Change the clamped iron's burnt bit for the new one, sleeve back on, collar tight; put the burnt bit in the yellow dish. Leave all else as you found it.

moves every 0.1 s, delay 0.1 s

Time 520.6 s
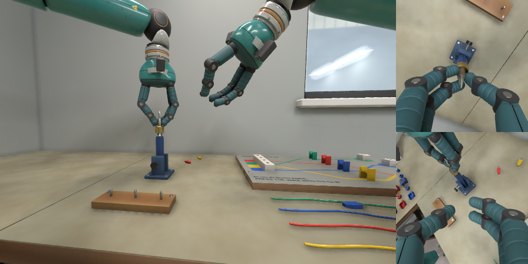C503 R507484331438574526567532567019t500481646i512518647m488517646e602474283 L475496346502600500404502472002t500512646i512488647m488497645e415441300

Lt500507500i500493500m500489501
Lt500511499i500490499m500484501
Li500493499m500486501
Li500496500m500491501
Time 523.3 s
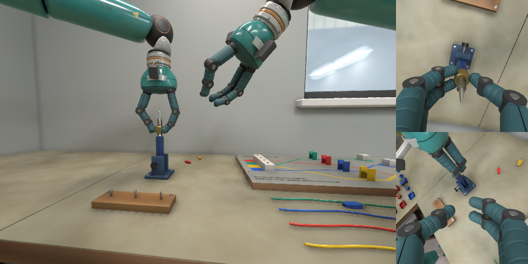C503 R507484331438574526567532567019t500481646i512518647m488517646e602474283 L476501345500600500400500504016t500519646i512486647m488486647e415444301

L501500500500554500500t500484494i500511496m500510496e500503501
L502500500500554500500i500510496
L502500500499554500500m500510496
L502500500499555499500
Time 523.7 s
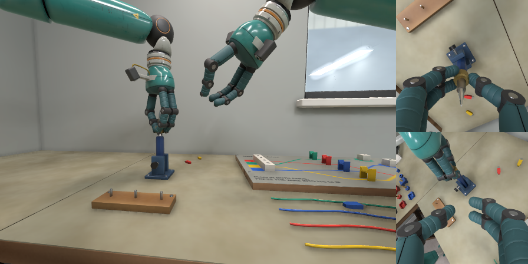C503 R507484332438574527567532567019t500481646i512518647m488517646e602474285 L476501347500600500432500573012t500516645i512488646m488487646e415446304

L502500500500555499500
L502500499500554500500
L502500499499555500500e502501501
L502500499499555500500
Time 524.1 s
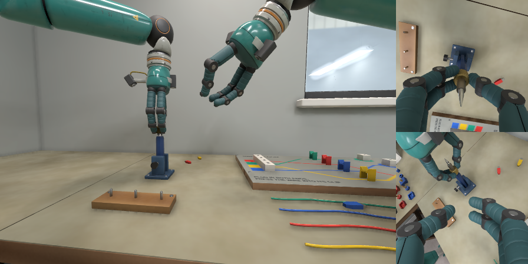C503 R507484332438574527567532567019t500481646i512518647m488517646e602474284 L476501347500600500506500600012t500516645i512488646m488487646e414449305

L502499498499555499500
L502500498499555499500
L502500498500554500500
L502500498500555500500
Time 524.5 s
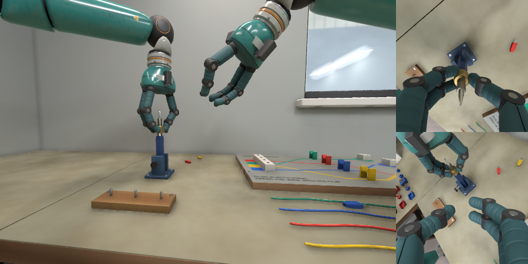C503 R507483332438574526567532567019t500481646i512518647m488517646e602474285 L476501347500600500576500565012t500516645i512488646m488487646e414450305

L501500498499555500500
L501500498499554500500
L501500498499555500500e499503500
L500500498499554500500
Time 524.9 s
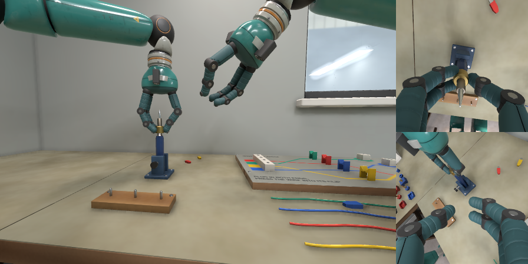C503 R507483331438574526567532567019t500481646i512518647m488517646e602474283 L476501345500600500600500490011t500515645i512487646m488487646e414453304

L500500498499554500500
L500500498499555500500
L500500499499555500500
L500500499499554499500e499501500
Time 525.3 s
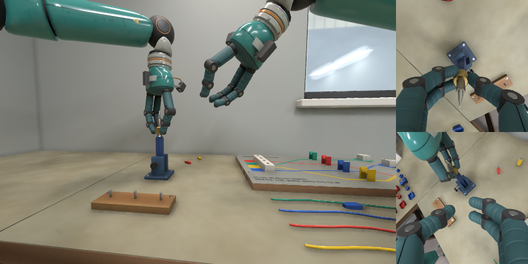C503 R507484331438574526567532567019t500481646i512518647m488517646e602474283 L476501345500600500562500422011t500515645i512487646m488486646e414455304

L499500499499554499500
L500500500499555500500
L500500500500555500500
L500500500500554500500
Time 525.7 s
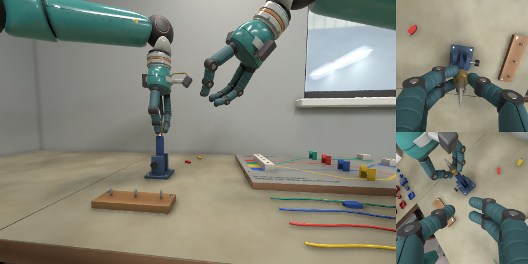C503 R507483331438574526567532567019t500481646i512518647m488517646e602474283 L476501345500600500487500401011t500515645i512488646m488486646e414456304

L500500501500551500500
L501500501499533500500
hold
hold
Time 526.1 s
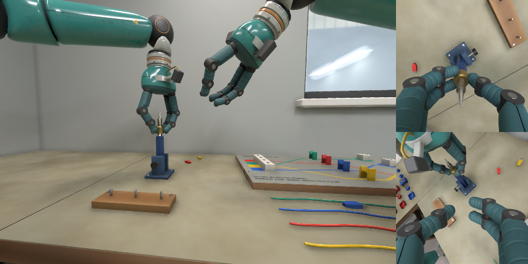C503 R507483332438574527567532567019t500481646i512518647m488517646e602474285 L475501346500600500428500431011t500516645i512488646m488486646e414457307

hold
L501500501500498500500t500493497i500505498m500505498
L500500501500495500500t500499500i500500501m500501500
L500500500501489500500t500501500i500498500m500498500
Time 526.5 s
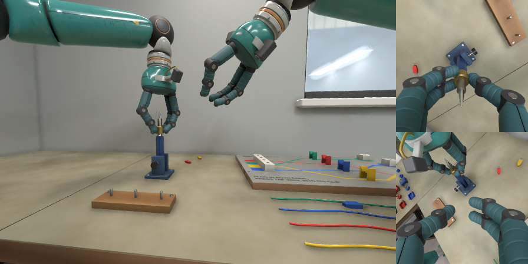C503 R507483332438574527567532567019t500481646i512518647m488517646e602474285 L476501347500600500427500431012t500517645i512488646m488486646e414458307

L500500500501481500500t500502500i500497500m500497500
L500500500500467500500t500503500i500496500m500496500e500495499
L500500500500453500500t500506500i500492500m500494500
L500500500501446500500
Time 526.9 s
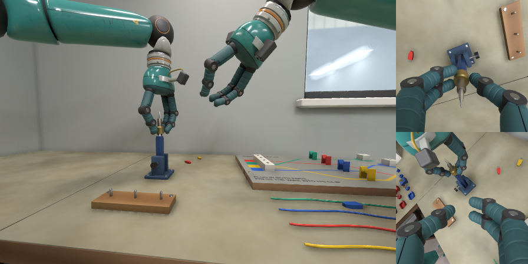C503 R507483331438574526567532567019t500481646i512518647m488517646e602474283 L475501345500600500458500409019t500520646i512484646m488483646e414457305

L500501499501445500500
L500499499500446500500
L500499500500446500500e502494500
L501500500500446500500m500499501
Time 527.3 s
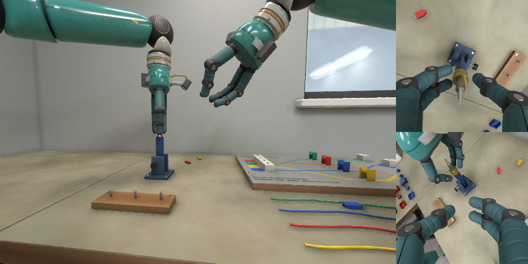C503 R507484331438574526567532567019t500481646i512518647m488517646e602474283 L475501345500600500536500407029t500524646i512478646m488478646e414456304

L501500500501445500500
L500499500501446501500i500499500
L500500500500446501500
L501501500500446500500e501493499
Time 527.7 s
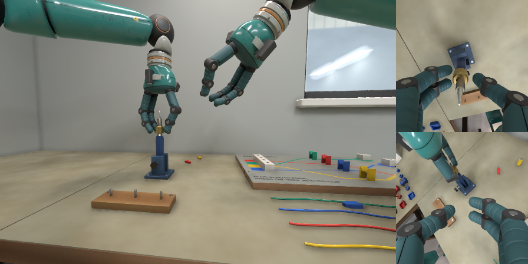C503 R507483331438574526567532567019t500481646i512518647m488517646e602474283 L476501345500600500592500462030t500524646i512478646m488477647e414453304

L501500500501446500500
L500499500501445500500
L500500500500445500500
L500501501500446500500
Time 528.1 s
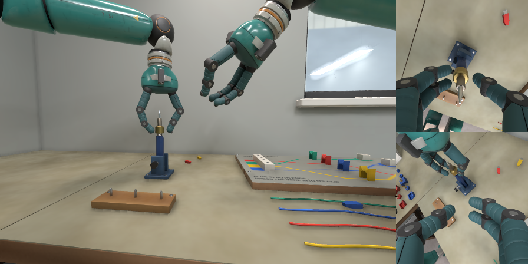C503 R507483331438574526567532567019t500481646i512518647m488517646e602474283 L476501345500600500591500540030t500524646i512477646m488477647e414451303

L500500501501446501500
L500500501501446501500
L500500500501446500500e501492498
L500500501500445500500
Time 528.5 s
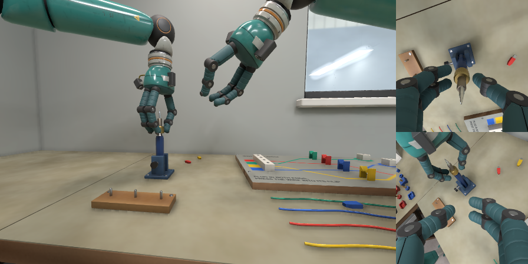C503 R507483331438574526567532567019t500481646i512518647m488517646e602474283 L476501345500600500535500594030t500524646i512477646m488477647e414450303

L499499501500445500500
L500500500500445500500
L499500500501446500500
L499500500501446500500
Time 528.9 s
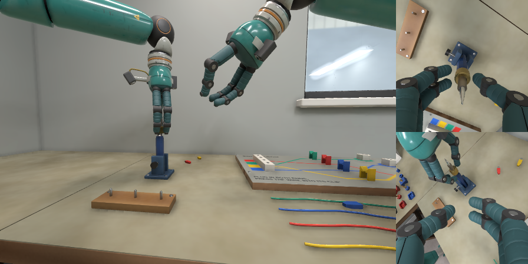C503 R507484331438574526567532567019t500481646i512518647m488517646e602474283 L476501345500600500456500590030t500524646i512477646m488477647e415447302

L499500500500446500500e502491498
L500500500500445500500
L500500500500446501500
L499500500500446501500
